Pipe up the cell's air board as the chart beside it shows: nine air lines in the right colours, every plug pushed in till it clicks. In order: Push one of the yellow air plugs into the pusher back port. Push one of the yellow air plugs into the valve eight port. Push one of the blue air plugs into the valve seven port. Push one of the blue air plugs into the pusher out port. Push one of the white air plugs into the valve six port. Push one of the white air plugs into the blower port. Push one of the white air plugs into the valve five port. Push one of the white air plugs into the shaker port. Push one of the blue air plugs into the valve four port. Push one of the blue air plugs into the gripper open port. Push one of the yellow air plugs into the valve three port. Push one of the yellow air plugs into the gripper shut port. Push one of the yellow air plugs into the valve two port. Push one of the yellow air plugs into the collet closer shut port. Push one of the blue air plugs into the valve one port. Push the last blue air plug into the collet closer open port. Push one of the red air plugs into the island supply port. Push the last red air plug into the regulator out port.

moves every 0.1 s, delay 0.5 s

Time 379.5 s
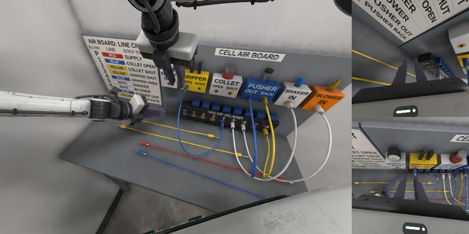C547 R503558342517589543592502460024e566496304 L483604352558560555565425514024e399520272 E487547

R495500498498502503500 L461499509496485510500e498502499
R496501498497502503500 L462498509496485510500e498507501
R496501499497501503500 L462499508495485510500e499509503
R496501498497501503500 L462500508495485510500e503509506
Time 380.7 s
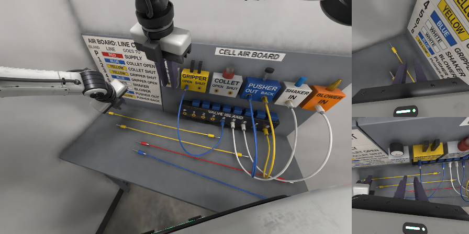C547 R497558339509595531587508451024e564498305 L432602363482581557562464570024e401516272 E487547

R499500500499501501500 L490516502490488505500
R499500500 L492513501492490503500
R499500500 L495508500495493502500
L497503500
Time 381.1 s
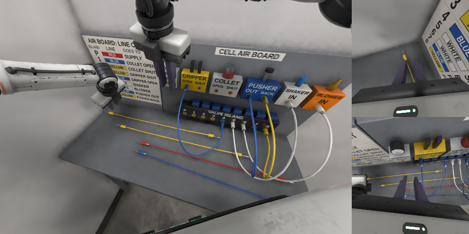C547 R495559338506596529586510450024e565499306 L420605366462584539547481586024e410522279 E487547

hold
L500500501
hold
L499501501
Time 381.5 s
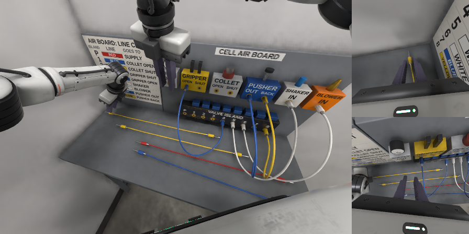C547 R495558338505596527585510449024e565499306 L416612366451585518531498595024e425533286 E487547

L496508502500499500500
L493516503
L493519503
L494517502501500501500
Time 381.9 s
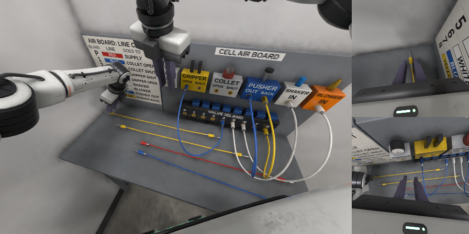C547 R494558338505596527585510449024e565499306 L415613366449585515529500596024e427535287 E487547

L498511501
hold
hold
hold
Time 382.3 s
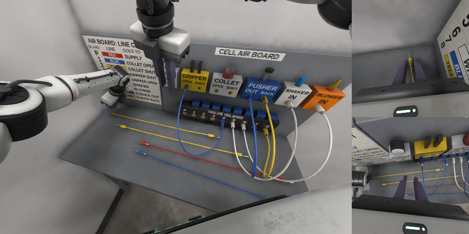C547 R494558338505596527585510449024e565499306 L413618367449585514528500596024e429539287 E487547

L500502500500500499476
hold
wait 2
L500502501500500500500
hold
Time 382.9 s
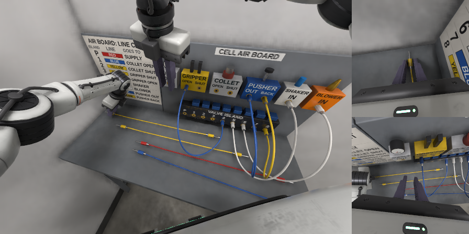C547 R494558338505596527585510449024e565499306 L412621368448584515528500596024e430542288 E487547

hold
hold
R498503501500501500500 L500493499
R497507501500503500500 L500483497
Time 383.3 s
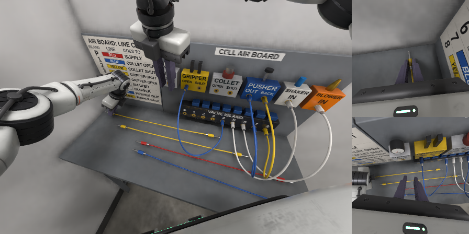C547 R494558338505596527585510449024e565499306 L412621368449585515528500596014e429542288 E487547

R497514501501507499500 L498467494e485471497
R498520500501510499500 L498456490e483463495
R500525499501512498500 L498451488e482462491
R502527499501514498500 L498451487
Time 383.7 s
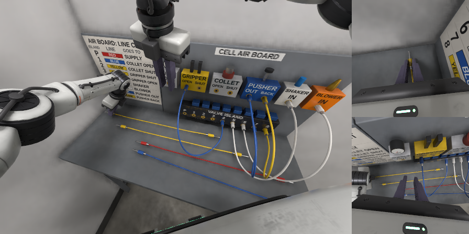C547 R494559338505596527585510449024e565499306 L412621368449585515528500596014e430542288 E487547

R503528499502514498500 L497450485500501500500
R503528499502514497500 L497452482500502500500
R504528498501514497500 L496453479500503499500e480466480
R505529498501514497500 L496455477500504499500
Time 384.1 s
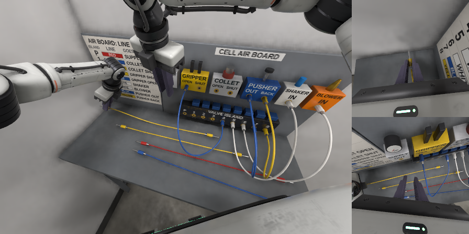C547 R493566338509596527579510439024e562501307 L411605364449584516528499596014e423530286 E487547

R506529498501514496500 L496456474501505499500
R506529498501513496500 L495458471501506499500
R507530497501513495500e484512502 L494460468501506499500
R509531497501513494500 L495463468501506499500
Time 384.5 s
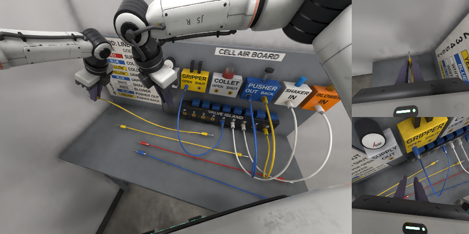C547 R495578338519595526564508423024e556505309 L410584357449584518531498595014e414516280 E487547

R511531497501512493500 L495471472501506499500e480485469
R512531496501511492500 L496482478501505499500
R512529496500510492500 L498499487500503500500
R511527497500509493500 L499512494499501500500
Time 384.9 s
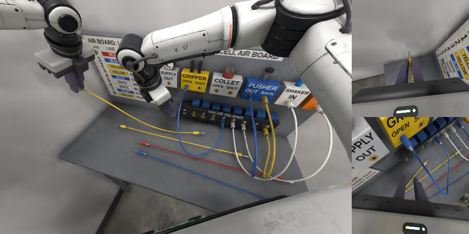C547 R497591337530593522547506412024e550510311 L408565345452585524539496592014e403502267 E487547

R508520498500507495500 L499515499
R505512498500504497500 L499511500
R502506499500502498500 L500505499
hold
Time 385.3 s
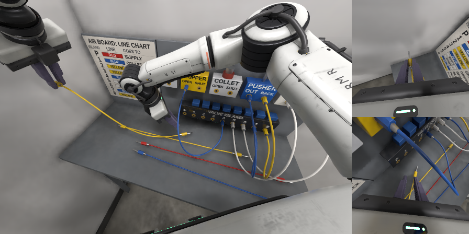C547 R502605335544588516530502405024e542518312 L406554334456584531547492588014e393496253 E487547

R500500500
L500500501
hold
hold
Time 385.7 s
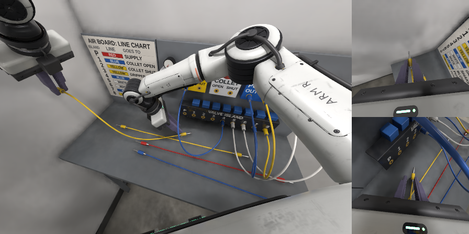C547 R505613334552585511521500402024e538525312 L406560333456585530547493588014e391498253 E487547

hold
R505502495500501500500
R509505491500502501500
R509509495
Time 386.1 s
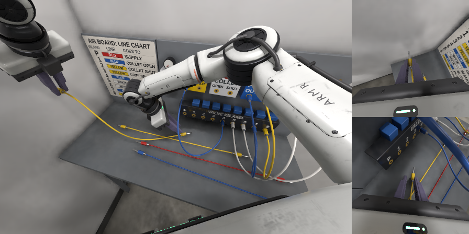C547 R505613334552585511521500402024e537525312 L406560333456585530547493588014e391498253 E487547

R507512499
R505516500
R504516501
R502510501
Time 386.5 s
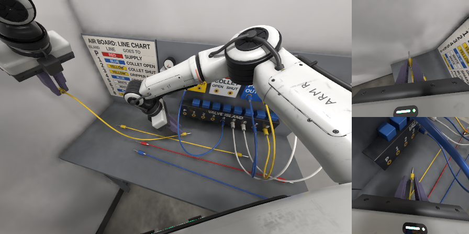C547 R507614332552585511520500402024e538525312 L406560334456585530547493588014e391498253 E487547

hold
hold
hold
hold
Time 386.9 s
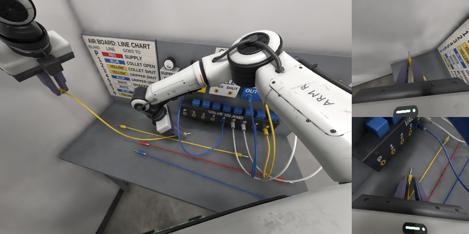C547 R510620332552585510519500402024e541527313 L406560333456585530547493588014e391498253 E487547

R500501500500500500476
hold
hold
hold
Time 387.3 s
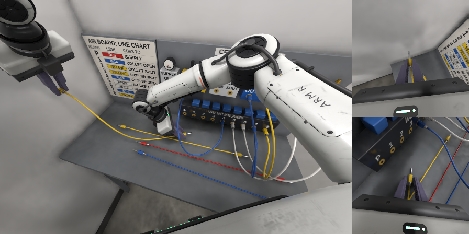C547 R510621332552585510519500402024e541529313 L406560334456585530547493588014e391498253 E487547

hold
hold
hold
hold
R497496501 L498502499
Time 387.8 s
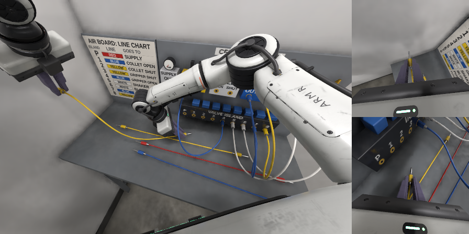C547 R510621332552585510519500402014e540529313 L406560334456585530547493588014e391498253 E487547

R492488500500499501500 L496505498
R486476499500497502500 L495509499500501500500
R482466499500494504500 L496513500
R481460502500491507500 L498517503501501500500
R482458504500488509500 L500519507e500506505
R484459505500485510500 L503518510501502499500e503505507
